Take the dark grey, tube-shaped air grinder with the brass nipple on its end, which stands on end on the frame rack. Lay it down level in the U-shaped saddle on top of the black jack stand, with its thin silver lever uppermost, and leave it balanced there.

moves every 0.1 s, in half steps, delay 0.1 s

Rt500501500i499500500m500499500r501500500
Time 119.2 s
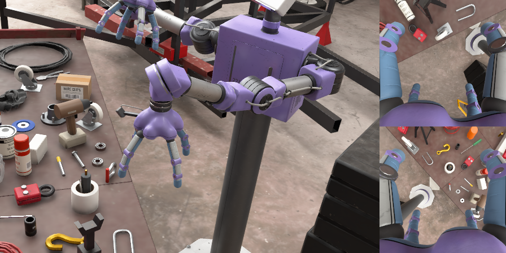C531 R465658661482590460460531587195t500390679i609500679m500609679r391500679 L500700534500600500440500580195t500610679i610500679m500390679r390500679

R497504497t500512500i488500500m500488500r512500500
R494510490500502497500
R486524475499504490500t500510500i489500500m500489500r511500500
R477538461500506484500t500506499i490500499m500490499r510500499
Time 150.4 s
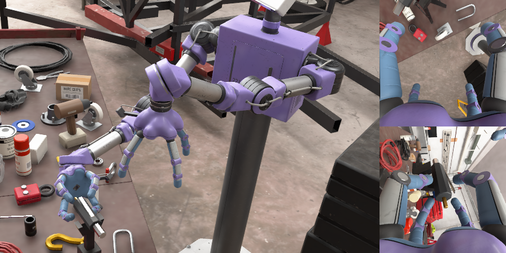C531 R446741529529483406425434489067t500457679i544500679m500543679r456500679 L500700534500600500440500580195t500610679i610500679m500390679r390500679

R468500552
R460500564
R459496572
R465494575
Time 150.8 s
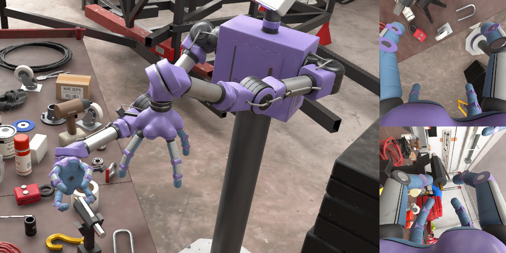C531 R437741544529483406425434489067t500457679i543500679m500544679r456500679 L500700534500600500440500580195t500610679i610500679m500390679r390500679

R472488569
R480484557
R487486540
R494490526499500498500
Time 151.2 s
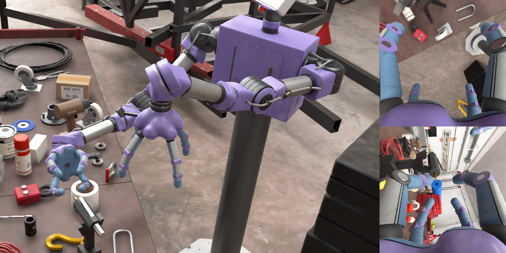C531 R433738555529483406425434489067t500457679i543500679m500544679r456500679 L500700534500600500440500580195t500610679i610500679m500390679r390500679

R496492514
hold
hold
hold
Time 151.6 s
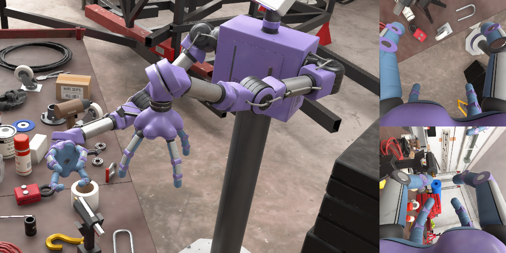C531 R433737556529482406425435489067t500457679i543500679m500544679r456500679 L500700534500600500440500580195t500610679i610500679m500390679r390500679

hold
hold
hold
hold
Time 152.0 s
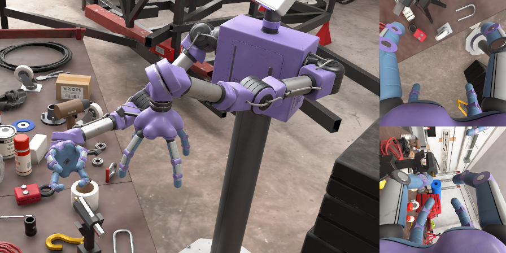C531 R433737556529482406425435489067t500457679i543500679m500544679r456500679 L500700534500600500440500580195t500610679i610500679m500390679r390500679

hold
hold
hold
hold
